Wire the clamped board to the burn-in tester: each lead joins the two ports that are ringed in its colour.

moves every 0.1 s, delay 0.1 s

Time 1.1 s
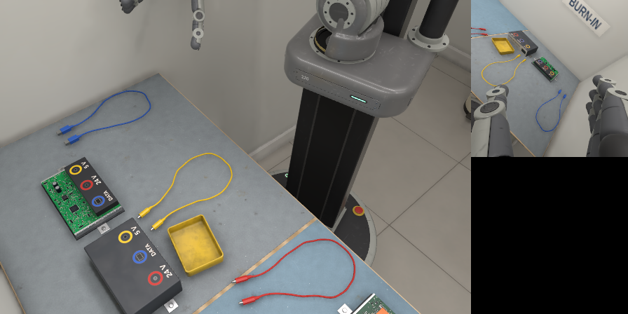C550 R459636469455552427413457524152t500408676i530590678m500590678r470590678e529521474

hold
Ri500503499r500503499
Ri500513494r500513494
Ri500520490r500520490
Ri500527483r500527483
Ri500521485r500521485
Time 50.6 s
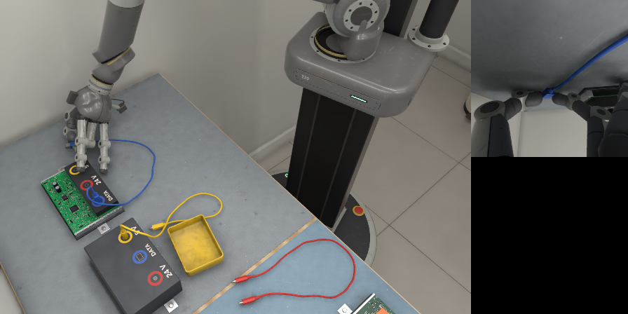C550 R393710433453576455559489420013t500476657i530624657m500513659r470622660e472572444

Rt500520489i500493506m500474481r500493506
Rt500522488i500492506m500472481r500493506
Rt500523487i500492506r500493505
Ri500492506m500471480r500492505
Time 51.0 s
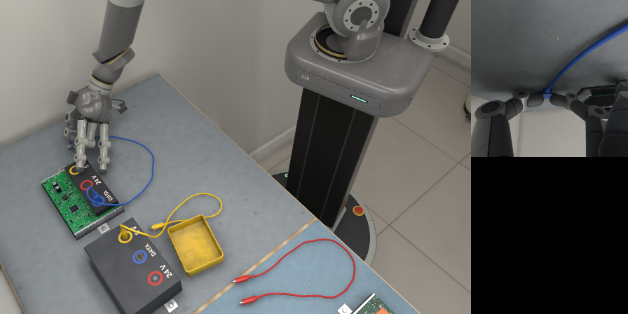C550 R393709433454576454559488421009t500479657i530620661m500510658r470616665e472573444

Ri500492506
R500504499
R500503499i500492506m500470478r500495503
hold
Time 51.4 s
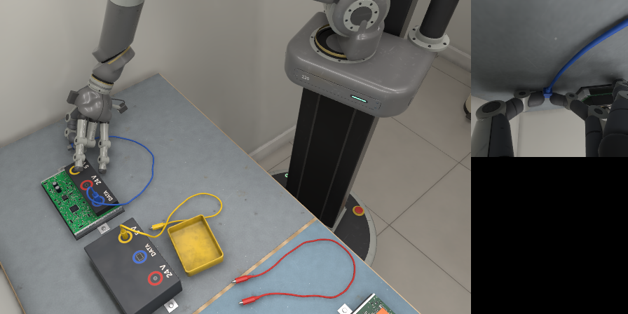C550 R394709433455575453560486421008t500479658i530616664m500511659r470611668e472573445

R499503500i500492505
Ri500492505
R498502501
R498501501i500492505
R498499501
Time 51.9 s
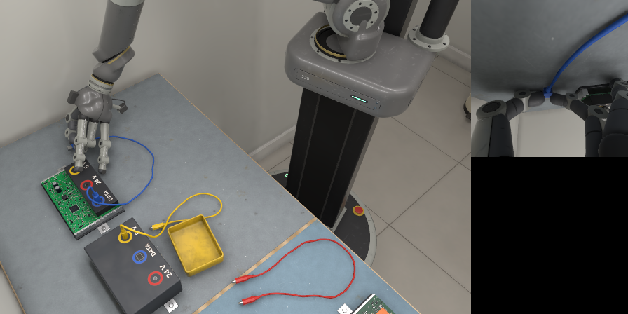C550 R394709432455575452560486421008t500480658i530613666m500511659r470609670e472572445

R498497500t500522485i500492505
R499493500i500492505
R500490500i500492505
R500489500i500492505
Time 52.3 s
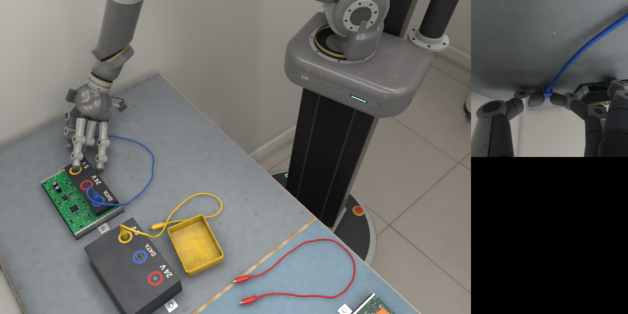C550 R394707433454576454559487420008t500480658i530606670m500511659r470603673e473569444

R500490500t500519487i500491504m500474481r500504497
R500494500t500516490i500491504m500478486r500502499
Rt500513492i500491504m500483490r500501499
Rt500510494i500493503m500487493r500504498
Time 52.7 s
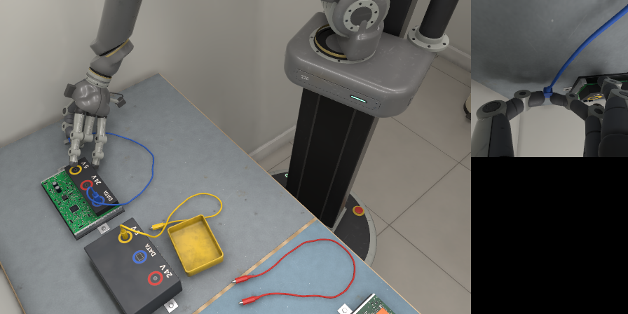C550 R394703433453576454559488420008t500480658i530595676m500511659r470602674e474567443

Rt500511493i500497502m500485491r500504497
Rt500514491i500499500m500480487r500501499
R500496500t500516490i500501500m500476484
R501491499t500518488i500501499m500474481r500497501
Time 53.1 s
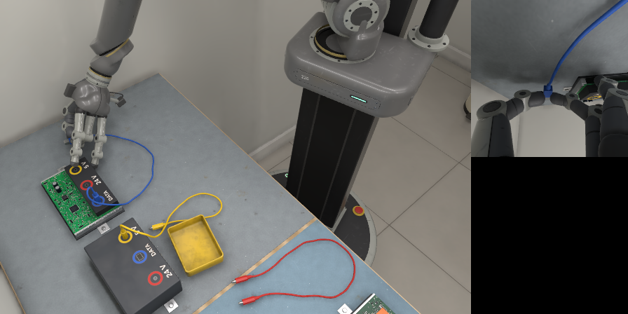C550 R394703433454576454559488420008t500480657i530593677m500511660r470604672e474567443

R503484496500501500500t500520486m500471478r500497502
R507478493499502499500t500517489i500499500m500475482r500495502
R513473488497506496500t500514491i500495502m500479486r500493503
R518472483494511493500t500511493m500484490
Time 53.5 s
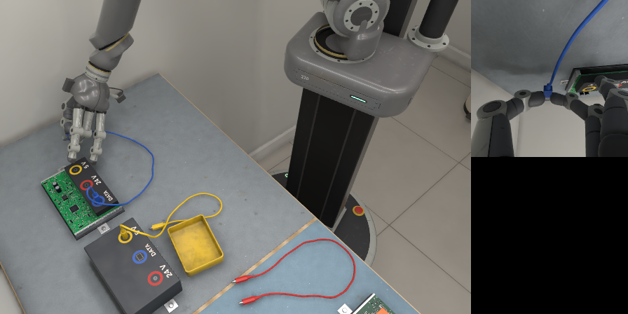C550 R395697431453576455558488420008t500480657i530593677m500511660r470601674e477561442

R522474479491517489500i500499501m500485491r500495502
R524477476489521486500t500513492i500503499m500481488
R524479474488524484500t500515490m500478485r500498500
R525481475488525484500t500517489i500503499m500475483r500500499
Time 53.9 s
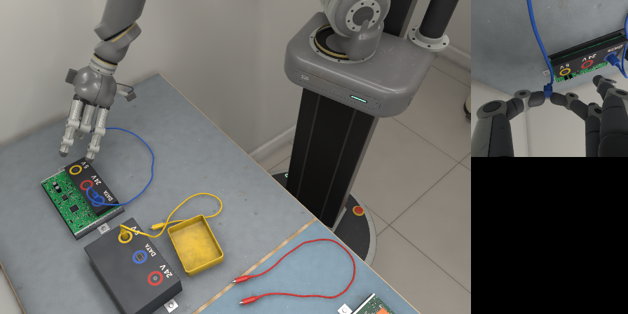C550 R404685423454577456534470411008t500480657i530591678m500511660r470593677e487548439

R526484473488525484500t500519487m500472479
R527486473487525485500t500521485m500469476r500502500
R527488472487526486500
R527490471487526486500t500524484m500467475
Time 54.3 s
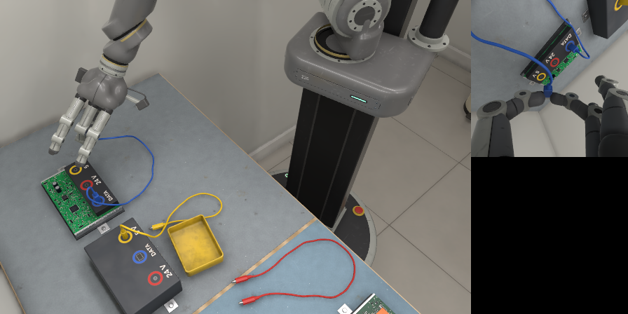C550 R416678411456580459489450414008t500480657i530594677m500511660r470594676e497538436

R527491471487526486500
R527492471487526487500
R528494470487526487500
R528496470487526488500
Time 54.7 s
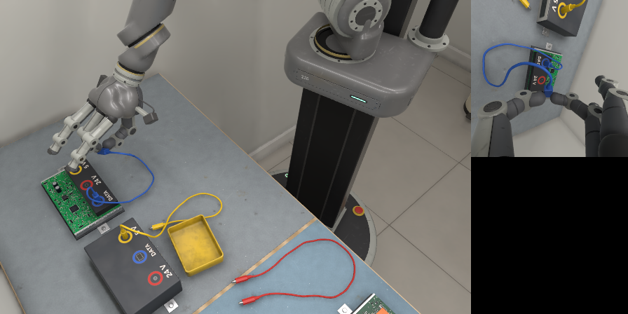C550 R428674399457581461446442439007t500481658i530594677m500511661r470595677e505531435

R527498470487526489500
R527500469486526490500
R526501469485526491500
R526502469485527492500
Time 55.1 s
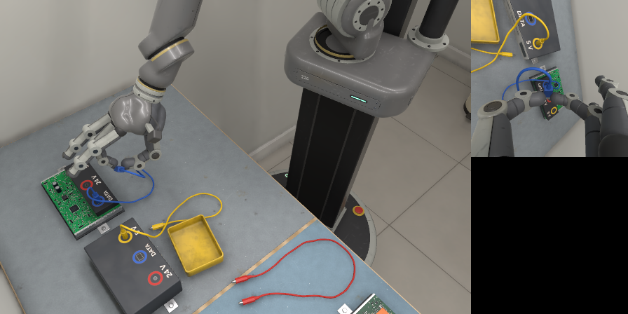C550 R440673386455581462419446479007t500481658i530594677m500511661r470595677e512528428

R526504469484527493500
R525507469483526494500
R524510469482526494500e506509469
R522512469481526495500e502513468
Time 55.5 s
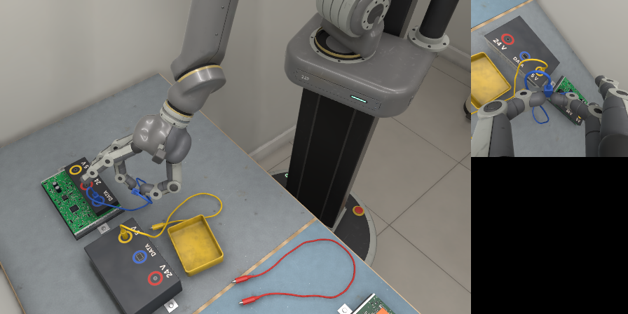C550 R453675370448577462415458532007t500481658i530594677m500511661r470595677e518530413

R521516469480524496500
R517519472479523496500
R511521477480521497500
R505521483483517498500
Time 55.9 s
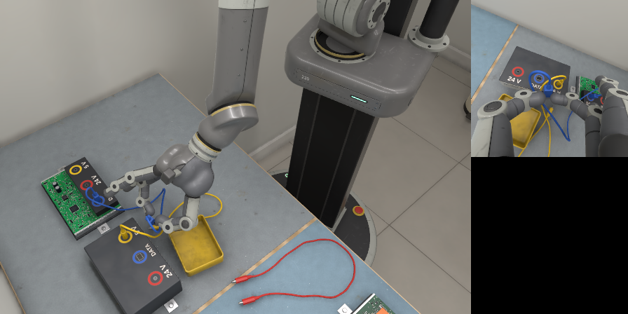C550 R461682358440569461432480570007t500481658i530594677m500511661r470595677e513539401

R502516490487511498500
R499510495492507499500
R498504499496503500500
Rt500520486i500499500m500469478r500498500
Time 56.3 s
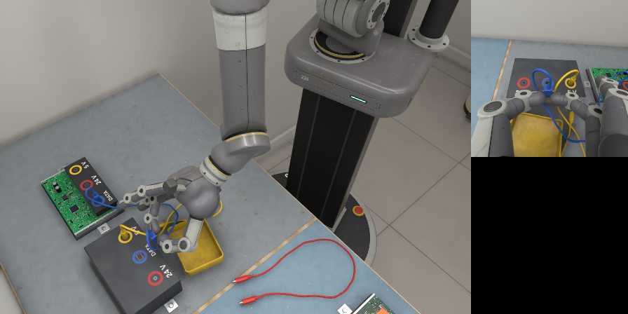C550 R462688354435564460444495583007t500481658i530594677m500511661r470595677e507546397

Rt500517489i500495502m500474483r500495502
R500500501500500500500t500514491i500493502m500478487r500494502
Rt500512493i500497501m500482490r500497501
Ri500501499r500501500
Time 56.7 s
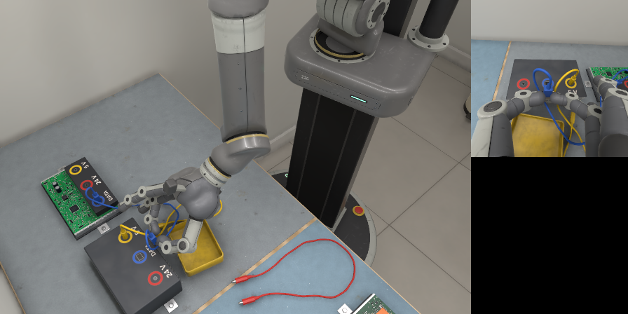C550 R462688354435564459444495583007t500481658i530590678m500511661r470590678e507546397

Ri500515493r500516493
Ri500521489m500482489r500521489
Ri500521488r500521488
Ri500519487m500482488r500520486
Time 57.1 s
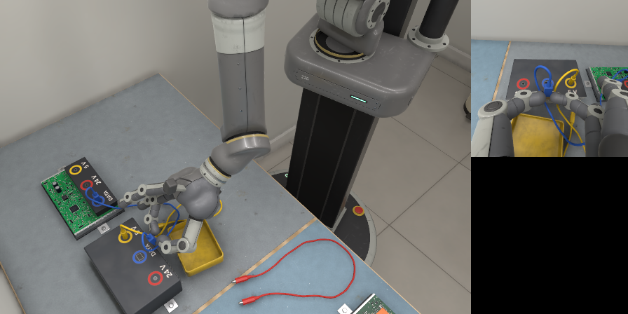C550 R462688354435564459444495583007t500481658i530604671m500511662r470606671e507546397

Ri500514491r500517487
Ri500509494
Rt500511493i500507495
Ri500505496r500502498
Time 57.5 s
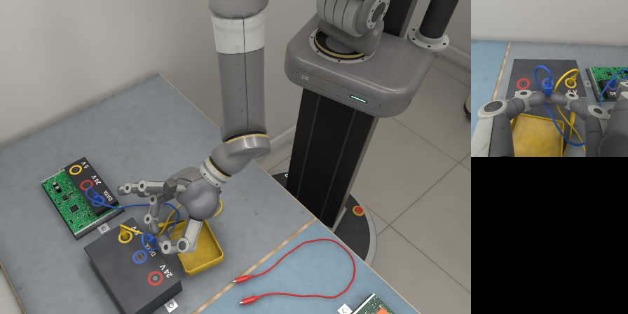C550 R462688354435564459444495583007t500481658i530621660m500511662r470624657e507546397

hold
hold
R501498501
R502495502
R502490506501500500500
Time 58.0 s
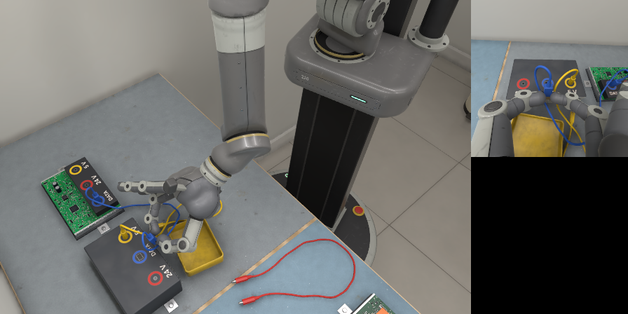C550 R462688354435564459444495583007t500481658i530626656m500511662r470626656e507546397

R501487510502499500500
R500485515507495501500
R497484520513491501500
R495486522519486501500
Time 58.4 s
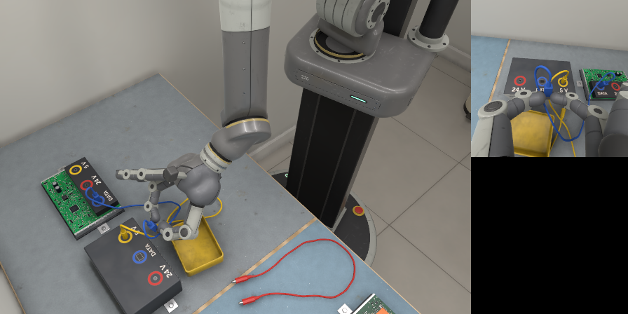C550 R462681361437567462438485577007t500481658i530626656m500511662r470626655e513537403

R493489523523482501500
R491491524525479501500
R490493524526478501500
R490496525525476500500
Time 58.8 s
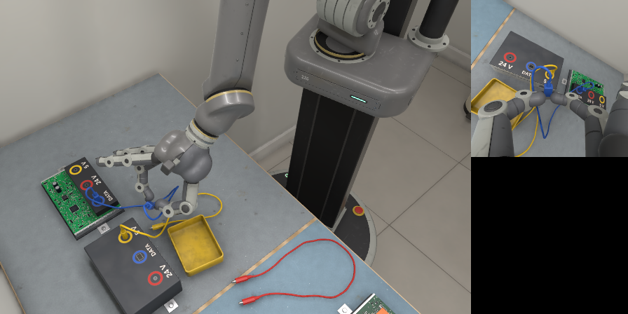C550 R459678370444577469422463550007t500481658i530626656m500511662r470626655e520531408

R489498525524475499500
R488499525523474499500
R489500525521473499500
R489501525519473500500
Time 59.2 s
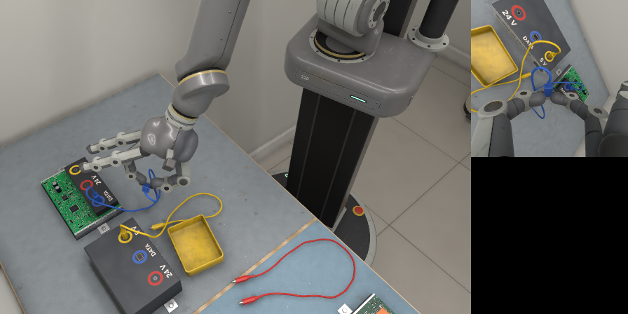C550 R454677381455586478411454501007t500481658i530626656m500511662r470626655e523527412

R489503525518472500500
R489505524517470499500
R489507524515470499500
R489507525513469501500
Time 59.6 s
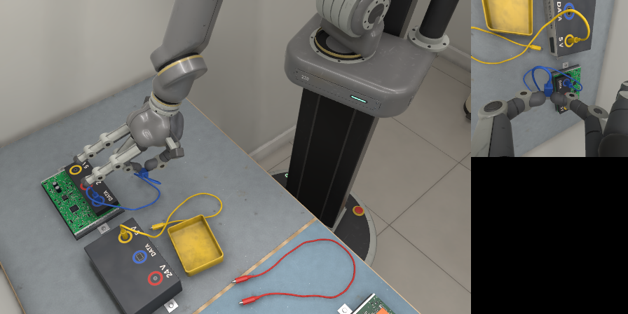C550 R450679392463592484423460450007t500481658i530626656m500511662r470626655e518527419

R490508524511468501500
R490510523510468502500
R490512524508467503500
R491514522507467503500
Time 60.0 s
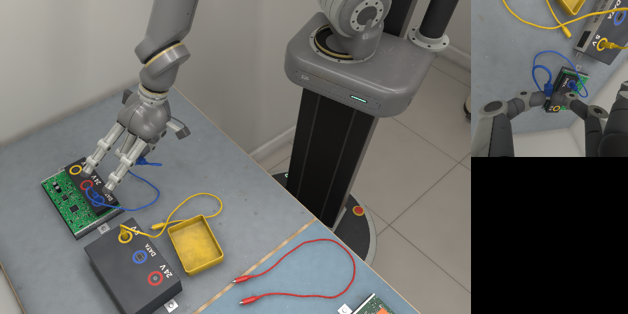C550 R445684404469594482464471411007t500481658i530626656m500511662r470626655e505531436

R491515522506467504500
R492517521505467506500
R493519519504467507500
R494520516503468507500
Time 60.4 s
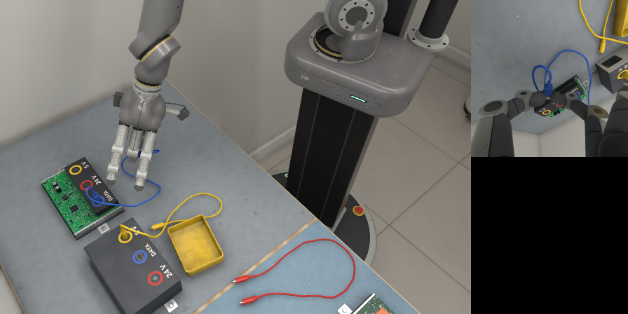C550 R441691412472593475515479403007t500481658i530626656m500511662r470626655e496538452

R494521515503471508500
R496521511502476507500
R498518504502482505500
R499514503501490503500
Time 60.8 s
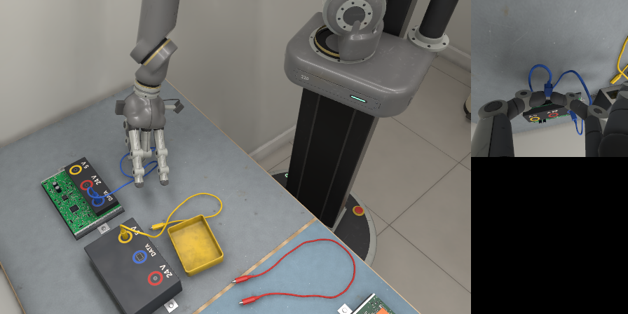C550 R439700417474591468552485416007t500481658i530626656m500511662r470626655e489545454

R500511502500496502500
R500511501
R500512500
R499511500
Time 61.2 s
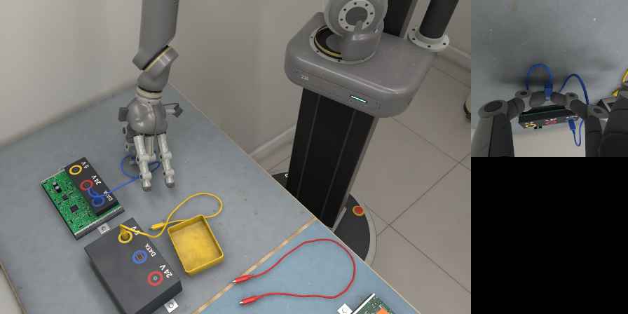C550 R439706417474591467555486418007t500481658i530626656m500511662r470626655e486549451

R500509500
R500505500
R500502500
hold
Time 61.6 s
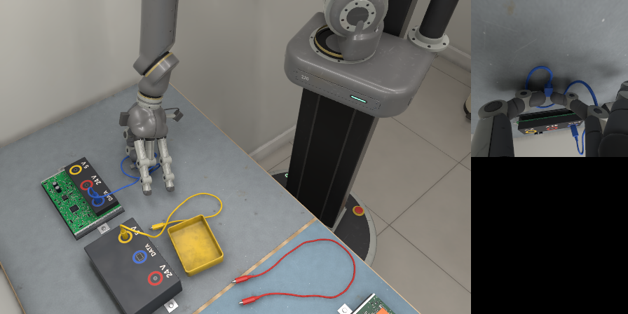C550 R439708417474591467555486418007t500481658i530626656m500511662r470626655e484551449

R500501500
hold
hold
Rt500496500i500498501m500510498r500499501
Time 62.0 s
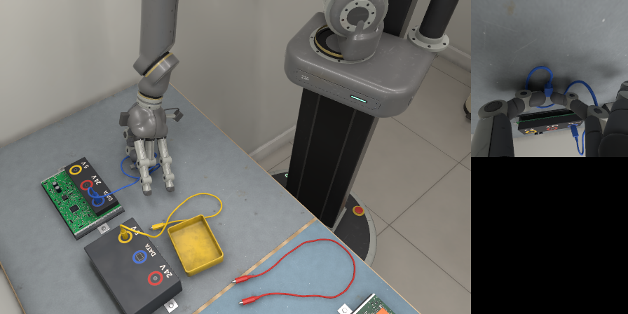C550 R439708417474591467555486418007t500481658i530626656m500512662r470626655e484551449

Rt500488500m500518497
Rt500486500m500521497
Rt500492500m500510500r500499501
Rt500498500i500501500m500501501
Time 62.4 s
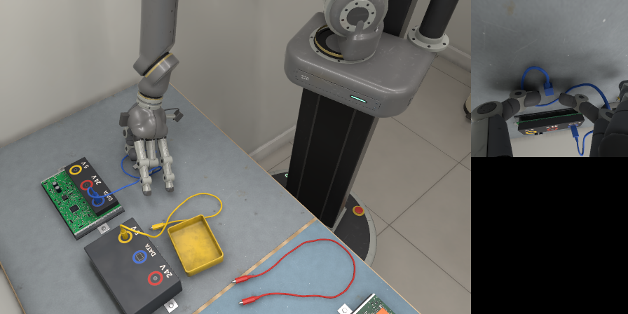C550 R439708417474591467555486418034t500471658i530624657m500529658r470625656e484551449

Rt500494503m500497500
Rt500509496i500495504m500478492r500494505
Rt500515493i500493506m500472487r500493506
Rt500512495i500493506m500481493r500493506
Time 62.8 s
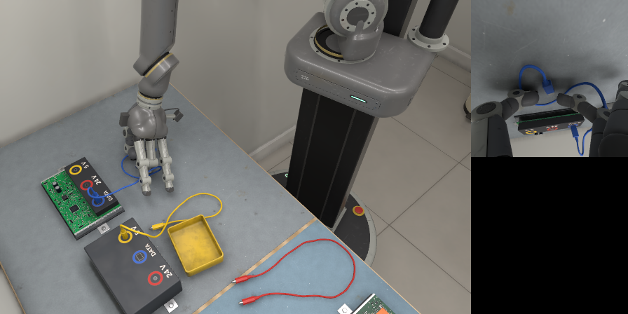C550 R439708417474591467555486418012t500476655i530621660m500511653r470620661e484551449

Rt500506499i500492506m500495501r500492506
Rt500501502i500492506m500504506r500492506
Rt500500502i500492506m500504506r500492506
R502498500499500501500t500501502i500492505m500502504r500492505
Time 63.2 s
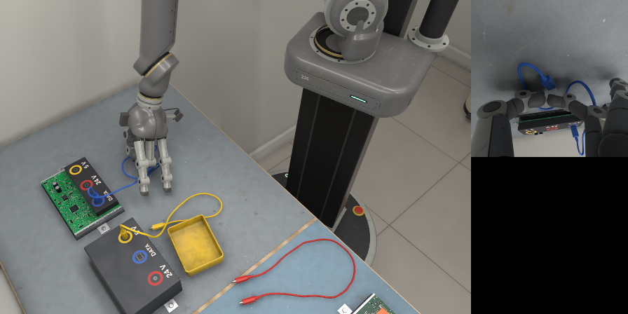C550 R439708417474591467555486418002t500482655i530613666m500507654r470612667e484551449

R502495500498500504500i500492505m500501503r500492505
R503492501497500507500i500495503r500496502
R504490503495501511500t500501501
R505490504495501512500i500502498m500500501r500503498
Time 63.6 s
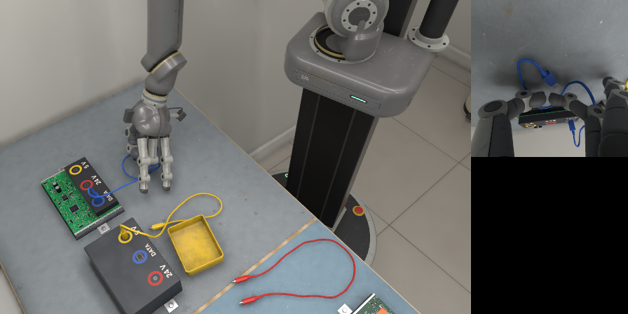C550 R440705418465586463556487418003t500482656i530605672m500509658r470605672e485549445

R504492504496501510500i500506496r500506496
R502495502498500506500t500499501i500519486m500508502r500516489
Rt500490501i500518487m500516501r500516489
R500500500500500501500t500488501m500516501r500512490
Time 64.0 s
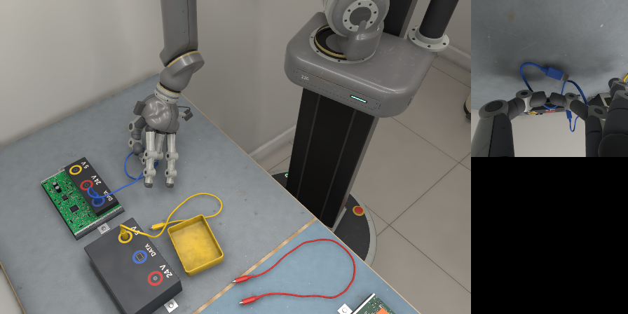C550 R441703419456581460557490418007t500482657i530617663m500513660r470616664e485549444

hold
Rt500495500m500505500r500504496
Rr500503497
Rr500503497
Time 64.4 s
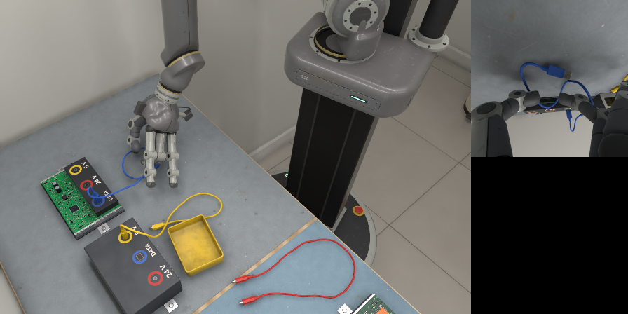C550 R441703419456580460556490418032t500471657i530625657m500526660r470619662e485549444

hold
Rr500503497
R501497501500497500500r500506494
R503493502500491500500
R504490503501485500500
